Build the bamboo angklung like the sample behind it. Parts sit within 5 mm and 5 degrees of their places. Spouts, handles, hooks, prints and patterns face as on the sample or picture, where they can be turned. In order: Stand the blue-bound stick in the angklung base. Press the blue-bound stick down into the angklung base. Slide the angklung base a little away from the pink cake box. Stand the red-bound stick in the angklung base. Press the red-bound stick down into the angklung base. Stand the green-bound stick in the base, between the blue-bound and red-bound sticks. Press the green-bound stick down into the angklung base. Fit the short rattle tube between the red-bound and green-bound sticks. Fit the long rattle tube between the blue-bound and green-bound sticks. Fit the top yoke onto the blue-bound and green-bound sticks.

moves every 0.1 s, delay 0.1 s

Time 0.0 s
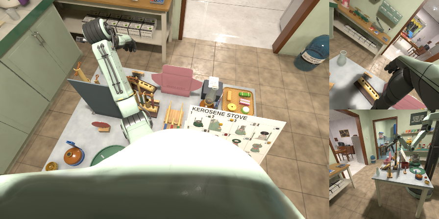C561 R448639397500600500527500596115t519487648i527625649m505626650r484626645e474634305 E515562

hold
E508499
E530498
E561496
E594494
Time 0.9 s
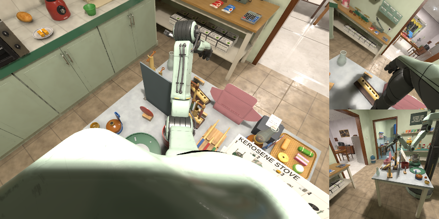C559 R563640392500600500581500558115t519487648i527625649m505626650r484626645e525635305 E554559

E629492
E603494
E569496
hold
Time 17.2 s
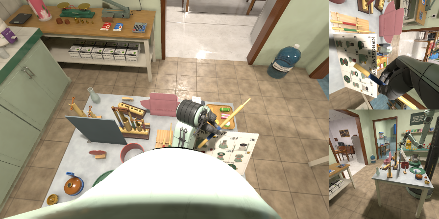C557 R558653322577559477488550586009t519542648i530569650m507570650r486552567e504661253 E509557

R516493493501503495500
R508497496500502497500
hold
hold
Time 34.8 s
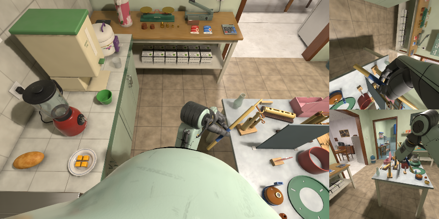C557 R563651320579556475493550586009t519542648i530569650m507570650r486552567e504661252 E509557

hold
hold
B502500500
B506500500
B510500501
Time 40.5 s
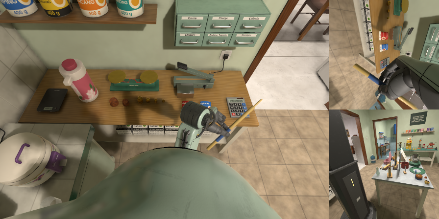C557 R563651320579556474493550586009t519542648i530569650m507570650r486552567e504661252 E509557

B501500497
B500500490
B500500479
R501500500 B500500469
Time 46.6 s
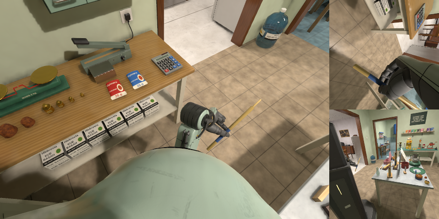C557 R563651320579556475493550587009t519542648i530569650m508570650r486552567e504662252 E509557

Re500505501
hold
hold
hold
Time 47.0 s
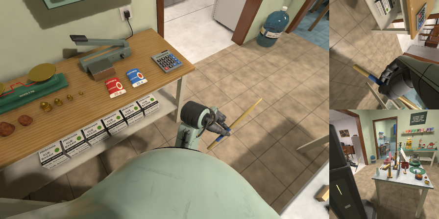C557 R563651320579556475493550587009t519542648i530569650m508570650r486552567e505661253 E509557

hold
E492498
E472495
E443491
E411486
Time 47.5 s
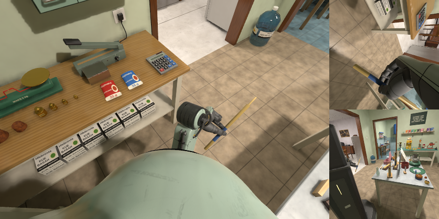C556 R553651326581556483484550585009t519542648i530569650m508570650r486552567e502661253 E503556

E383482
E362478
E349476
E345475
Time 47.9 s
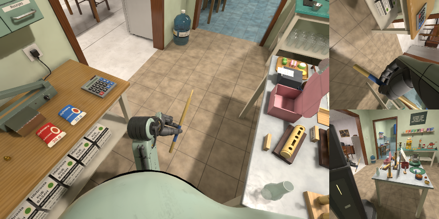C551 R495653338578556528441550564009t519542648i530569650m508570650r486552567e490663249 E471551

E351476
E367479
E391483
E422487
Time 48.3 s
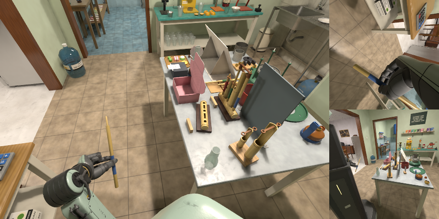C546 R434655314548556568415550519009t519542648i530569650m508570650r486552567e481665238 E436546

E455493
hold
hold
hold
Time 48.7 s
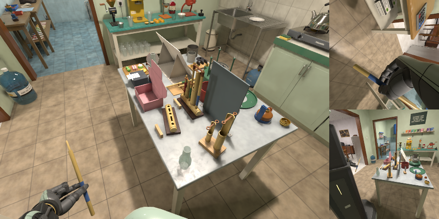C544 R421656303537556574413550506009t519542648i530569650m508570650r486552567e479666235 E427544

Rt504524491
hold
hold
R505499505502501500500
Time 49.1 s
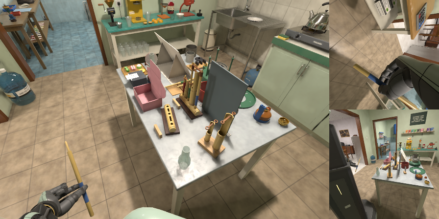C544 R421656303537556575413550506009t519542648i530569650m508570650r486552567e479666235 E427544

R511498512503503500500
R519495520505506500500
R526493528508508500500
R531492534510509500500
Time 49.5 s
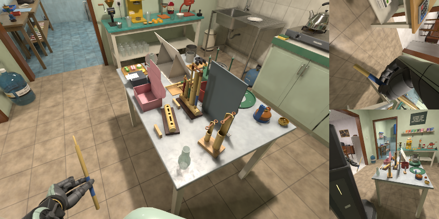C544 R429654311543550575414549516009t519542648i530569650m508570650r486552567e482666234 E427544

R534491537511510500500
R535491538512510500500
R535491538512510500500
R535491538512511500500
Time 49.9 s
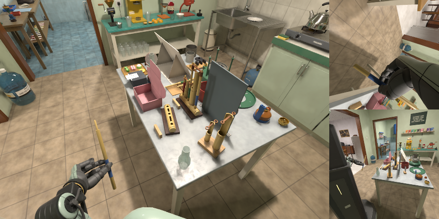C544 R445649328554538575418544537009t519542648i530569650m508570650r486552567e486666233 E427544

R534491538512511500500
R534491539512510500500
R535491539511510500500
R535491538511510500500
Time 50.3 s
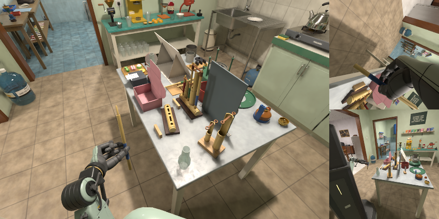C544 R460645345566526570426536557009t519542648i530569650m508570650r486552567e485666234 E427544

R534490539512510500500
R534490539512510500500
R535491539512510500500
R535491540512510500500
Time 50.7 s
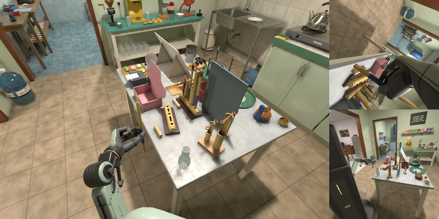C544 R476640362577515562436525573009t519542648i530569650m508570650r486552567e483666240 E427544

R535491540511510500500
R534490539511510500500
R534490539511510500500
R535490540512510500500
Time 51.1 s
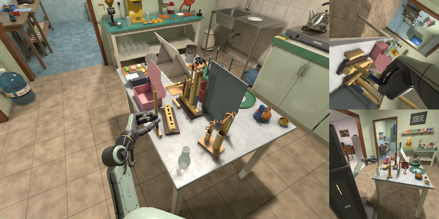C544 R492636378586506551449512585009t519542648i530569650m508570650r486552567e481664252 E427544

R534491540512509500500
R530498536510508500500
R525506529508507500500
R514512517505504500500
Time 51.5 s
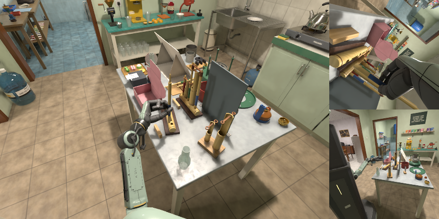C544 R506635393592499539461498592009t519542648i530569650m508569649r486552567e481660264 E427544

R505515506
R500510501
hold
hold
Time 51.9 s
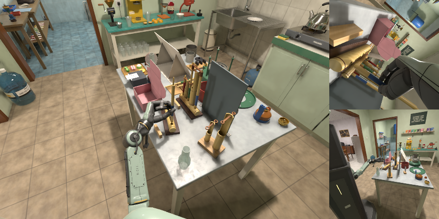C544 R507639395592499538462497592009t519542648i530569650m508569649r486552567e481660264 E427544

R500500500
hold
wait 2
R500502499498500500500
R501504499497500501500
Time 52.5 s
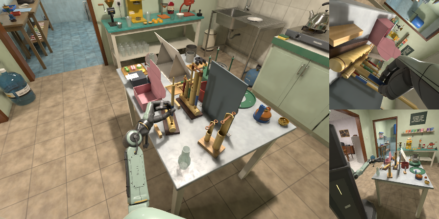C544 R507640395592499538462498592009t519542648i530569650m508569649r486552567e481660264 E427544

R501506499497500501500
R501507499
R501508500
R500507500
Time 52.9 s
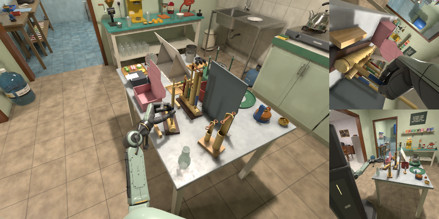C544 R508642395592501538462500592009t519542648i530569650m508569649r486552567e482660264 E427544

R500505500
R500505500
hold
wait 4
R500502500
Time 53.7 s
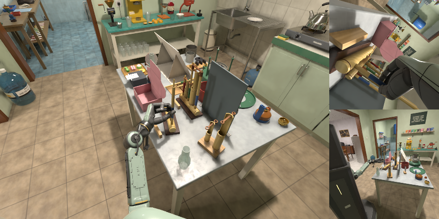C544 R508643395592500538462500592009t518542648i529569650m508570649r486552567e482661264 E427544

R500501500t503518494i499490496m499492496
R500500500t501506498i500496499m500497499
Rt499500500i500501500m500501500
Rt500499500
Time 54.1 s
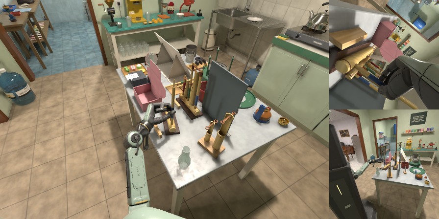C544 R508642395592501538462500592012t518540649i530571651m508571650r486552567e482661263 E427544

Ri499501500m500501500
Rm500501500
Rt500498500i500503500m500503500
Rt500496500i500506500m500504500r500499504
R500500500t501496500i501505499r500497507
Rt501499500m500502500r500497508
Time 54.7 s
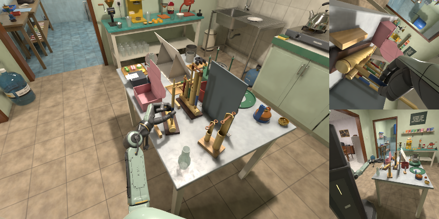C544 R508643395592501538462500592019t518536649i529575650m508575650r487551569e482661263 E427544

R499500500i501500500r500498507
R493500497r500500505
R486498494t500498500i500501500m500502500r500500503
R479491491500500503500t500495500i500505500m500506500r500500502
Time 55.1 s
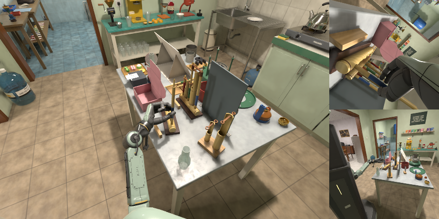C544 R506643394592501538462500592021t519536649i530576650m508576650r487548578e481661263 E427544

R477480488499500506500t500491500i500509500m500509500
R483464489498499511500t500490500i500510500m500510500
R493451492498499515500t500489500i500511500m500511500
R497445494498498517500t500489500i500511500m500511500
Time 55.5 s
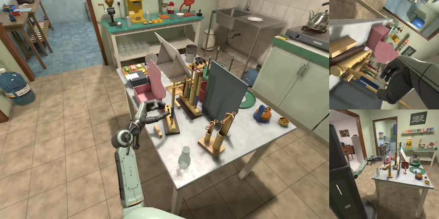C544 R498631389591513539461497592041t519526649i530587650m508587650r487548579e478659267 E427544

R498445494499498517500t500489500i500511500m500511500
R498445493499499517500t500489500i500510500m500510500
R498445493498499517500t501489500i500510500m500510500
R499447495498499517500t501489500i500511500m500511500
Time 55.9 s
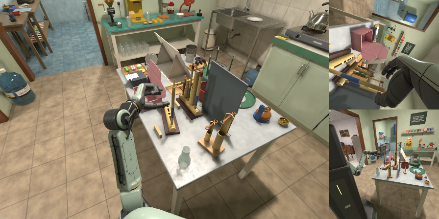C544 R496608386583537541460489591069t519512649i530601650m508601650r487548579e475650284 E427544

R501452497498499518500t500489500i500511500m500511500
R504460499498499518500t500489500i500511500m500511500
R506468500498499518500t500489500i500510500m500510500
R509478503498498518500
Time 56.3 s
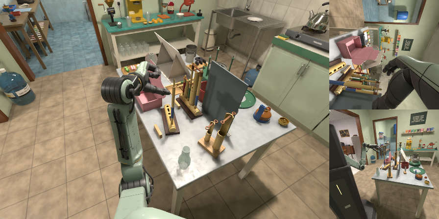C544 R496590385570559542462481590099t519498649i531616650m508615650r487548579e477635303 E427544

R511487506498498518500
R514496508498499519500
R516504510498498519500
R518513513498498518500
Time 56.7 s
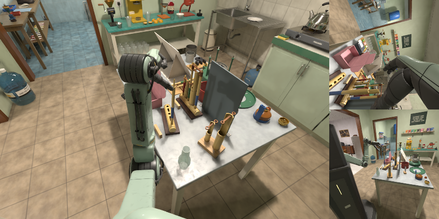C544 R501586388549577541466474590108t519492649i531620650m508619650r487548579e489628310 E427544

R520520515498498518500
R521527517499498518500
R522531518499498518500
R523533519499498518500
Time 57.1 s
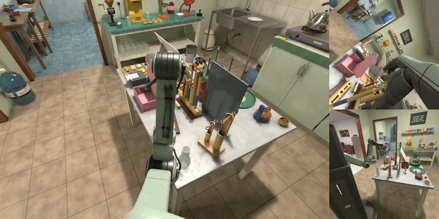C544 R508596395526588539471468590108t519492649i531620650m508620650r487548579e502631307 E427544

R523532519499498518500
R522531517499499517500
R519527515499499515500
R514521511500499511500
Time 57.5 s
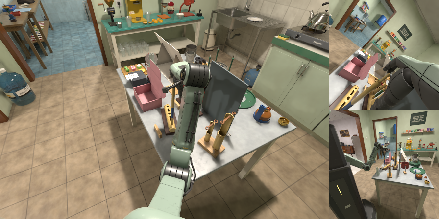C544 R517610402501593537478464591108t519492649i531620650m508620650r487548579e512633302 E427544

R509514507500499507500
R504507503500500503500
R501502501
hold
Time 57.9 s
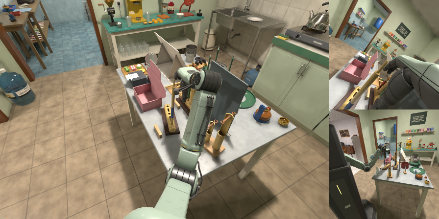C544 R520615405492593536480463591108t519492649i531620650m508620650r487548579e514634301 E427544

hold
hold
hold
hold
R492500498
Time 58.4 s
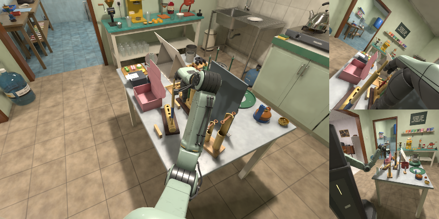C544 R520615405492593536480463591108t520492649i531620650m508620650r487548579e514634301 E427544

R484500496
R476500495
R472501494
R480507495
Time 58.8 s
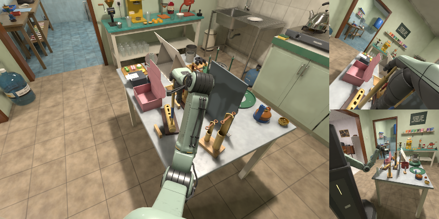C544 R510615403492593537481463591108t519492649i531620650m508620650r487548579e509636300 E427544

R491514498
R499517500
R500518500
R500521499
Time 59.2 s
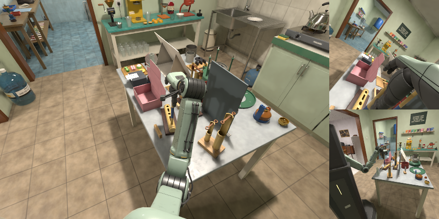C544 R508620403492593537480462591108t520492649i531620650m508620650r487548579e506640297 E427544

R499527501
R500529502
R500527501
R500519500
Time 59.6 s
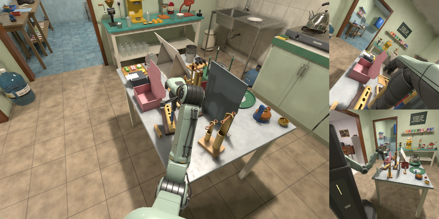C544 R508627403492593537480462591108t520492649i531620650m508620650r487548579e506643294 E427544

R500515501
R500510503
R500505503
R500504502
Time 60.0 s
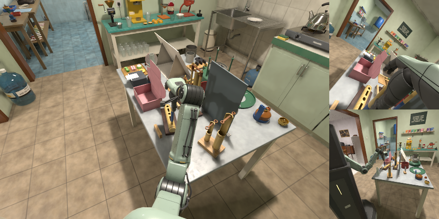C544 R508627403493593536480464591108t520492649i531620650m508620650r487548579e506642294 E427544

hold
hold
hold
hold
R500505500
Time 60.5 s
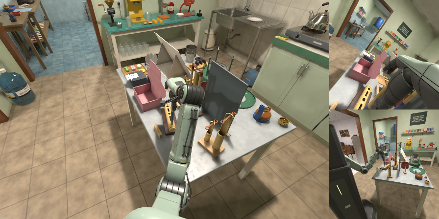C544 R508627403492593536480463591108t520492649i531620650m508620650r487548579e506642294 E427544

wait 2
R500499501
R501493502
R505487503
R512483503t500501500i500499500m500499500
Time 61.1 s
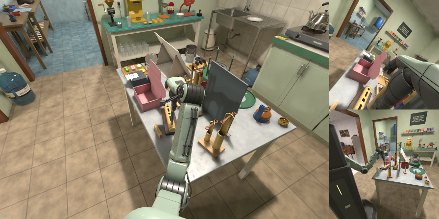C544 R508625403492593536480463591108t520492649i531620650m508620650r487548579e507640296 E427544

R524483505t500505500i500496500m500495500
R532481507500503500500t500508500i500492500m500492500
R521469505499508501500t500510500i500491500m500490500
R506454502498513502500t500510500i500490500m500489500
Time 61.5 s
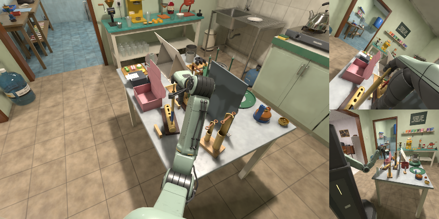C544 R519616405493593536484463592095t520499649i530613650m508613650r487548579e512634301 E427544

R497446500497515502500t500510500i500490500m500489500
R495447500497516501500t500510500i500490500m500489500
R495453502497517501500t500510500i500490500m500490500
R493462504497518502500t500509500i500490500m500495500
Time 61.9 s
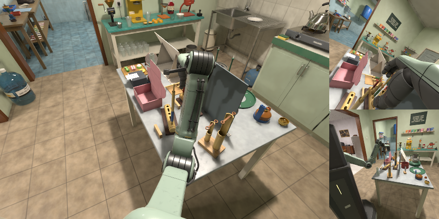C544 R518594406498594533506467594068t520512649i530600650m508599650r487548579e509620314 E427544

R490477506496518502500t500508500i500496500m500495500
R488492507496518502500t500502500i500496500m500495500
R486508509497518502500t500502500m500496500
R485521512497517501500t500502499i500497499
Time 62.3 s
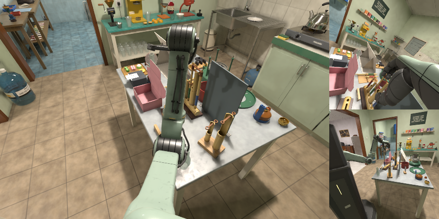C544 R514586408502596528533473590054t520519649i530593650m508592650r487548579e499613320 E427544

R484535513496517501500t500509499i500494499m500496499r500500497
R483543513496517502500t499500500i500499500m500499500r500500501
R485545511497517502500t500499500i500501500m500501500r500500501
R488544509497516501500
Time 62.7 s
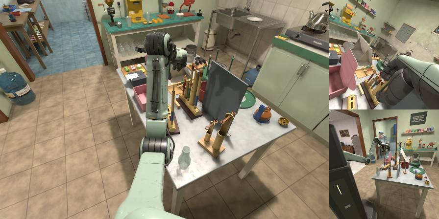C544 R508601413506598521557479580046t519523649i530589650m508589650r487548579e489618318 E427544

R491540506498515501500t500499500
R494538504498514501500
R496537502497514502500
R498535501497513502500
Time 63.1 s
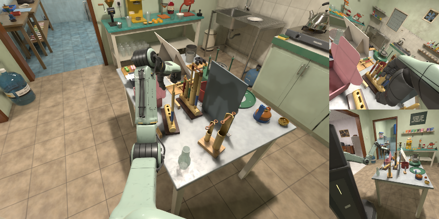C544 R505619416508598516574484565050t519522649i530590650m508591650r487548580e483621316 E427544

R500532500498512501500
R501530498498512501500
R502529497498511501500
R502529497498511501500
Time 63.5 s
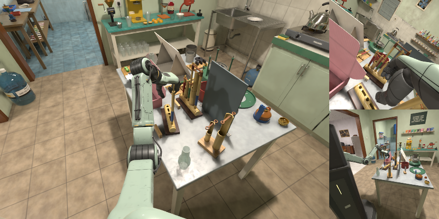C544 R505633415508599511586488550050t519522649i530590650m508591650r487548580e481622315 E427544

R502529497498511502500
R503528497498511502500
R503527497498511501500
R502527497498511501500
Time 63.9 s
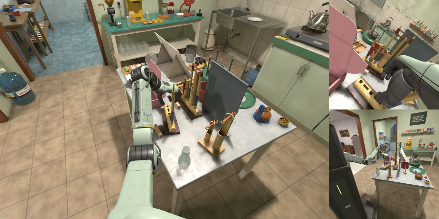C544 R506646414507600506593491535050t519522649i530590650m508591650r487548580e481621315 E427544

R502528497498511502500
R503528497498511502500
R503522498498509501500
R502515498498506500500
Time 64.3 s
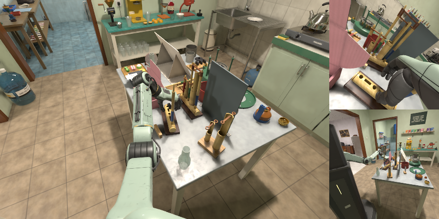C544 R507659412505600502598494519050t519522649i530590650m508591650r487548580e481618317 E427544

R501508499499503500500
hold
R500499500
hold
